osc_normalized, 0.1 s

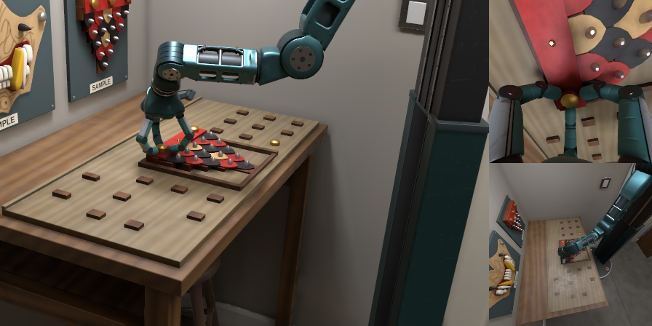R 501 -37 47, 0 0 -100, -39 92 0, 32, tips 0 -24 136, 21 12 136, -21 12 137. Base. Camera 336 1295 601, -2 -92 -39, -100 -1 7

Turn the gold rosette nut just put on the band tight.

[-0.002, 0.002, 0.003, -0.002, -0.012, 0.316, 0.67, 0.000, 0.027, 0.000, -0.019, -0.013, 0.000, 0.025, -0.013, 0.000, 0.000, 0.000, 0.000]
